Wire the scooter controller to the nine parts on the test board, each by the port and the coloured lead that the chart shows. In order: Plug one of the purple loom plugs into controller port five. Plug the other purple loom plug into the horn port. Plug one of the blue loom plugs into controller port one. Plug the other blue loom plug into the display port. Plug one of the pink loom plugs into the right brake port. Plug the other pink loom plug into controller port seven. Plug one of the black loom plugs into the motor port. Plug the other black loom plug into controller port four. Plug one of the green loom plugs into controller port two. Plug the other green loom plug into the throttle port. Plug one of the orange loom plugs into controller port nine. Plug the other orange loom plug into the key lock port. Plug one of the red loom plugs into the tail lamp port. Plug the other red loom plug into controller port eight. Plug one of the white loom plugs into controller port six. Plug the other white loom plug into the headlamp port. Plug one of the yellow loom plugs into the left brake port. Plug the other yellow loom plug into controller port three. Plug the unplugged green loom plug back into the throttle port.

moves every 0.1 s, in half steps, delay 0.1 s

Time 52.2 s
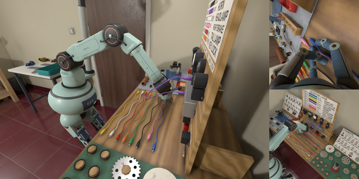C528 R555617435534570563468572438018t500528603i513503645m492498641e477511416

Ri484496492
Rt500500499m520501488
Rt500500498
hold
hold
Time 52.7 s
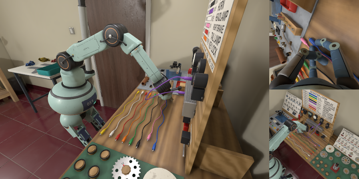C528 R555617435534570563468572438018t500528601i514503645m493498641e477511416

hold
Rt500500501i503502499m498503501
Ri509505500m491505500
Ri508505498m491505499
Rt500500501i508505499m491505499
Ri503504501m491506503
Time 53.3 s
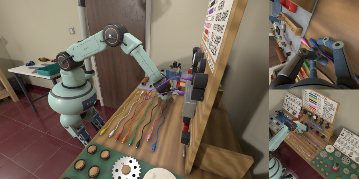C528 R555616435534570563468572438026t500528602i520506644m486502640e477511416

Rt500500499i499504504m495504504
Rt500500498i491501502
Ri489500502m500501502
Ri488500501
Rt500500501i492500501
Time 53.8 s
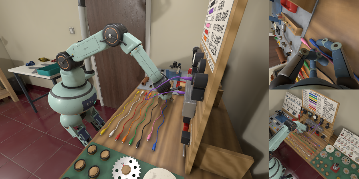C528 R555616435534570563468572438026t500528600i514506646m481505643e477510416

Ri499501500
Rt500500502i507502500m500501501
Ri511500499
Ri513498499
Ri512498498
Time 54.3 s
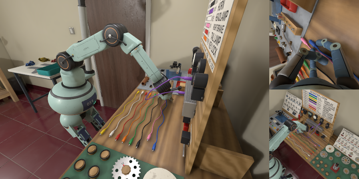C528 R555616435534570563468572438027t500528602i517506646m482505644e477510416

R502502504i503502500m500503502
R505502510i496505501m501504502
R507502516i493505502m501504503
R507504514
Ri493503501
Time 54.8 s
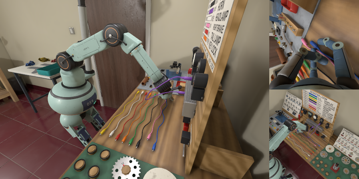C528 R556616437534570563468572438028t500528602i519508646m484506645e477510417

Ri493505502
Ri493506502
Ri496508502
Ri501509501
Ri506511500
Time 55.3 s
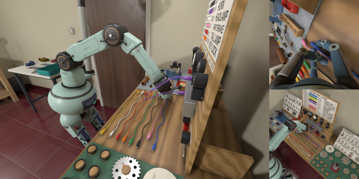C528 R556616437534570563468572438024t500528602i512508647m484506645e477510417

Ri503505500m511496499
Ri493496499m518492489
Ri483489489m518492489
Rm519493488
Rm520498487
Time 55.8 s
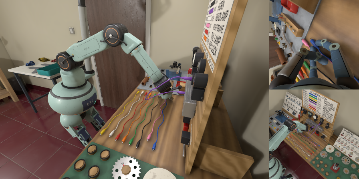C528 R556617437534570563468572438018t500528602i512504645m490499642e477511417

Ri486495491m522501487
Rt500500499i487497493m522502487
Rt500500498i486498493
Rm520499487
Ri484500493m519496487
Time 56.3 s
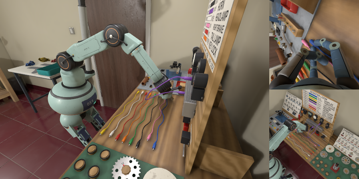C528 R556617437534570563468572438017t500528601i513501643m493502642e477511417

hold
hold
Rt500500502i506504499m496503499
Ri508505499m492505499
Ri508505499m492505499
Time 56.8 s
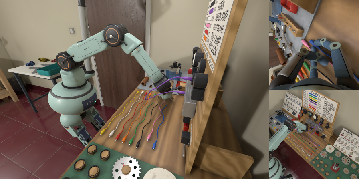C528 R556617437534570563468572438019t500528601i515502642m492502641e477511417

Ri509505499m490506500
Rt500500499i502504503m493505504
Rt500500498i497503504m497503505
Ri493501503m501501504
Ri489502501m500502503
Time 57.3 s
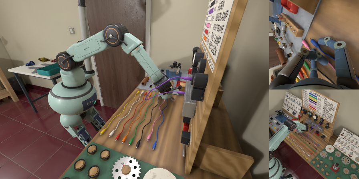C528 R556616437534570563468572438031t500528601i521507645m483508644e477511417

Rt500500501i487504501
Ri487505500
Ri492506502m499504503
Rt500500501i501507503m500503502
Ri511508503m500504502
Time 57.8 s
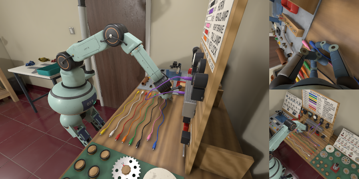C528 R556616437534570563468572438023t500528602i508508646m483508646e477511417

R500506502i512504501m500505502
Ri512500499m499506501
R502502500i513498499m498507501
R502486502t500500499i513499498m497508500
R495468492i504500500m497509500
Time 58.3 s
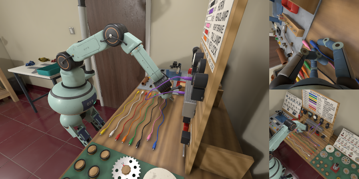C528 R556615437534570563468572438030t500528602i521507645m484510646e477510417

R481456463i497502502m499502500
R472458446t500500501i493502502m501496500
R482476465i493501501m502494500
R495494490
hold
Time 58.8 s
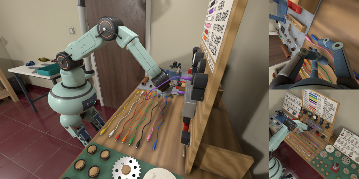C528 R552607429534570563468572438031t500528602i518509646m483511647e472503414

hold
R497506488500498500500m500499500
R495512478
R497520478500498500500
R497524484
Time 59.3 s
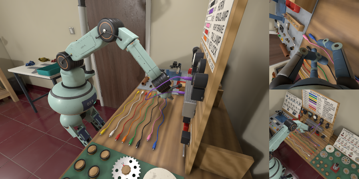C528 R551609426533570564468572438029t500528603i517509646m483510646e472505413

R497526490500498500500
R500524496
R502518502
R502512506
R505506514
